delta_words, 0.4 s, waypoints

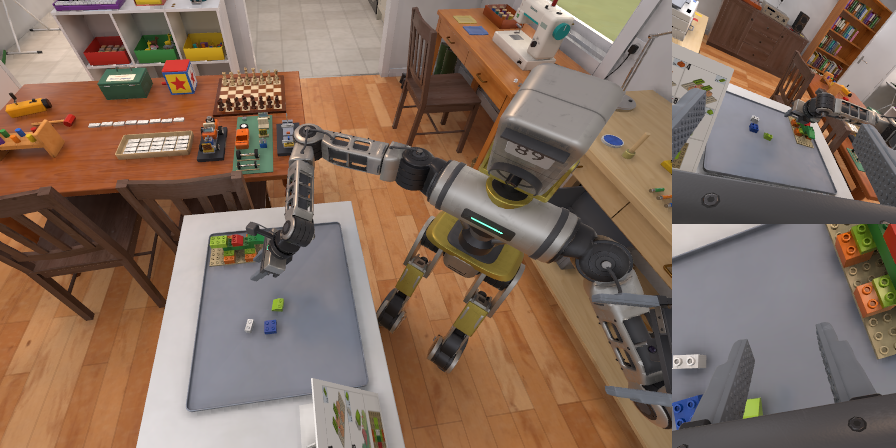R -203 758 434, -60 80 -1, -2 0 100, 47. L 390 438 137, -99 7 14, 11 -32 94, 110. Base. Camera 869, 1 79 61, 100 -2 0

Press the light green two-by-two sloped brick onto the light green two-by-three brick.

R right 43 down 43 near 60 cw 4 tipleft 7 L right 0 B500500500
